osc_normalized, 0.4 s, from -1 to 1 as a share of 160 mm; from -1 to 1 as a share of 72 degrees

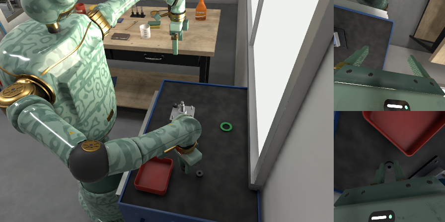R 496 -174 41, -1 0 -100, -77 64 1, 25. L 377 333 222, 0 0 -100, 0 100 0, 110. Base. Camera 575 -636 795, -19 68 -71, 97 22 -5

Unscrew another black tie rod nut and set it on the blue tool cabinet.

[0.002, 0.002, -0.136, -0.001, 0.004, -0.052, 0.74, 0.000, 0.000, 0.000, 0.000, 0.000, 0.000, -1.00, 0.000, 0.000, 0.000]
